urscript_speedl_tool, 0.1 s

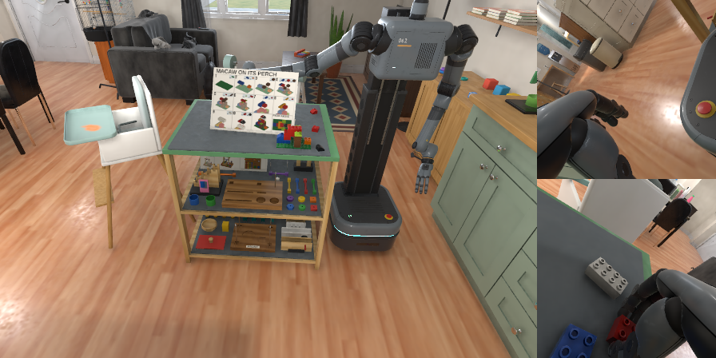R -198 692 1722, 0 100 1, -93 0 36, 28, tips 17 22 124, 25 67 125, 6 67 125, -13 40 67. L 904 1059 1413, 14 97 -20, 53 9 84, 96, tips 17 13 122, 29 -106 123, 6 -107 125, -18 -107 121. Base. Camera 1520, 1 59 81, 100 -2 0

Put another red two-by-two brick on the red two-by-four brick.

speedl(in_tool([0.000, 0.000, 0.000, 0.00, 0.00, 0.00]), a=5) # right
rq_move(226) # right
set_thumb([0.019, 0.107, -0.050]) # right
set_index([-0.001, -0.046, -0.011]) # right
set_middle([0.000, -0.055, -0.021]) # right
set_ring([0.000, 0.000, -0.010]) # right
speedl(in_tool([0.000, 0.000, 0.000, 0.00, 0.00, 0.00]), a=5) # left
rq_move(0) # left
set_thumb([0.000, 0.000, 0.000]) # left
set_index([0.000, 0.000, 0.000]) # left
set_middle([0.000, 0.000, 0.000]) # left
set_ring([0.000, 0.000, 0.000]) # left
set_base([0.000, 0.000, 0.00])
